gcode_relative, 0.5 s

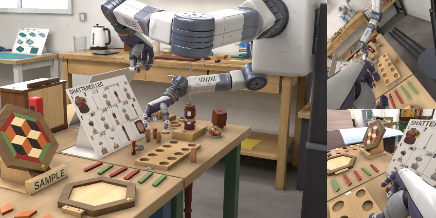R 538 -3 104, -31 56 -77, 80 59 11, 43, tips 15 7 124, 15 87 125, 6 43 74, -9 40 66, -21 39 60. L 400 330 370, 0 0 -100, 3 100 0, 23, tips 16 -21 107, 17 -73 108, 6 -44 74, -10 -40 66, -21 -39 59. Base. Camera -315 1530 587, 46 -86 -23, -88 -47 0

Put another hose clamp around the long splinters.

T1 G91 G1 X70.4 Y-13.4 Z-36.8 A-9.7 B-0.8 C-4.9 S43.3
T2 G91 G1 X0.0 Y0.0 Z0.0 A0.0 B0.0 C0.0 S22.6
